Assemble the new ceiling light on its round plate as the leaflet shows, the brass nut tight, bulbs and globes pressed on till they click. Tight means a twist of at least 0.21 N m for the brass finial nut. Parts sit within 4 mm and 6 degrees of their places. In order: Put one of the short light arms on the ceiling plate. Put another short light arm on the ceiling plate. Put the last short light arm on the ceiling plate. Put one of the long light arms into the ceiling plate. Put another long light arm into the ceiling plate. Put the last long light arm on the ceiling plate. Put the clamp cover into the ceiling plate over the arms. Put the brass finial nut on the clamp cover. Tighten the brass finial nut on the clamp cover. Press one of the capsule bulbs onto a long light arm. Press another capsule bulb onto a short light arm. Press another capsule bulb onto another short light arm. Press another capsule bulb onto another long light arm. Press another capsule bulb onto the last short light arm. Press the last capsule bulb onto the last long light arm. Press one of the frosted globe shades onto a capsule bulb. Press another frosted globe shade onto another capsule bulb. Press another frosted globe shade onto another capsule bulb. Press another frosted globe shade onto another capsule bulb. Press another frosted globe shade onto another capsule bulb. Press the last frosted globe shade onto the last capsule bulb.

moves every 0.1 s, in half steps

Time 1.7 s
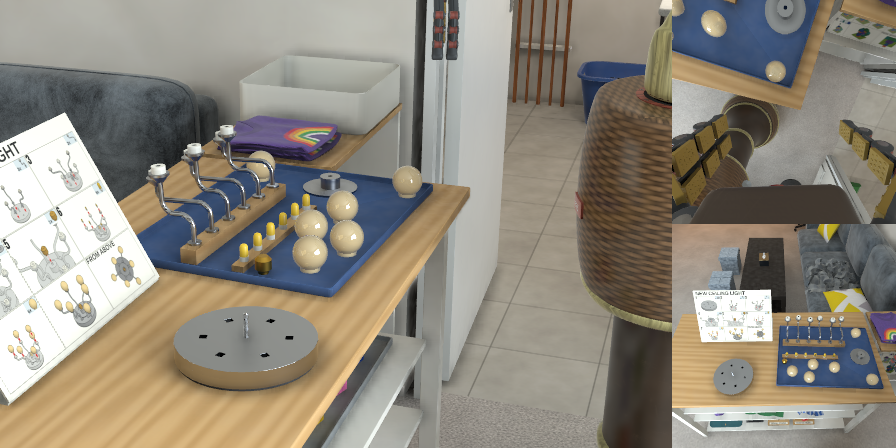C521 R550614767500600500502500600132e606471717

R502496499
B502501500
B509505500
B518510500
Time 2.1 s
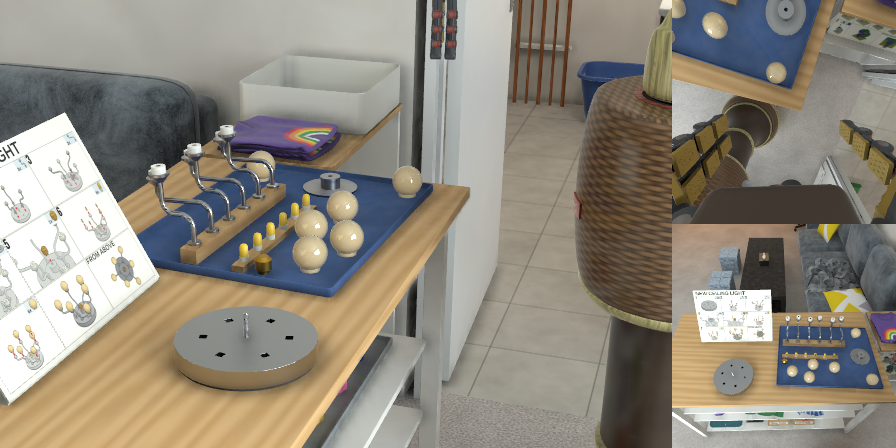C521 R549614767500600500502500600132e604471716

R496498493 B525513500
B530516499
B534518499
B534519500
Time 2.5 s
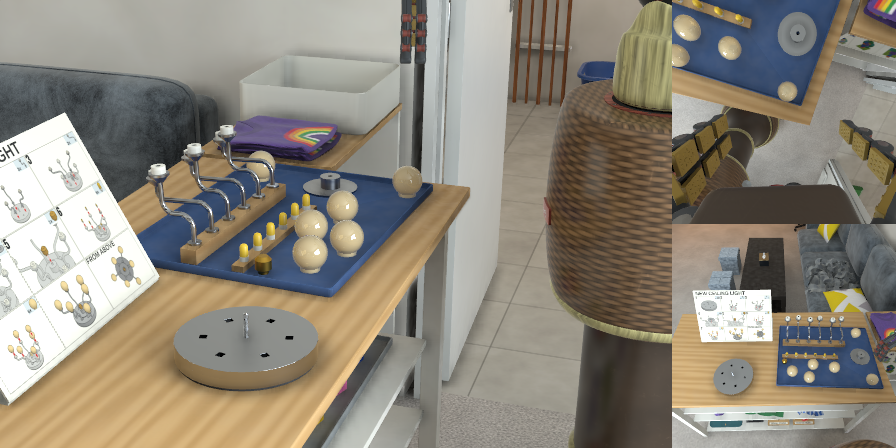C521 R534614759500600500502500600132e591471709

B532517500
B528515500
B521511500
B513507500
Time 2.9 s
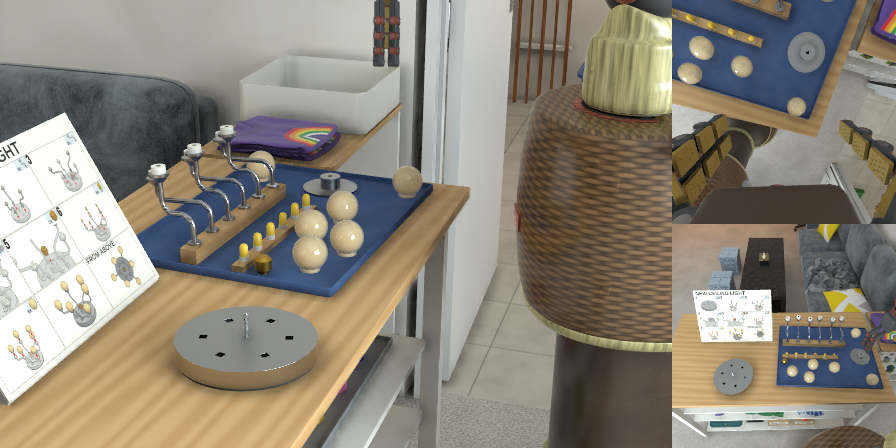C521 R523614753500600500502500600132e580471703

hold
hold
R490490497500502500460
R467486492500504500460
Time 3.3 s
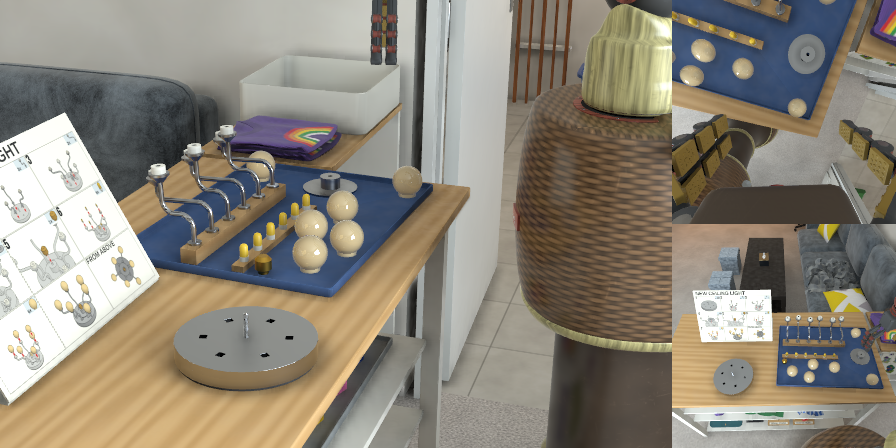C521 R522613753500600500503500600132e578471702

R436504485501508498460
R414526480501512498500
R402540478499514498500
R398542479501516498460
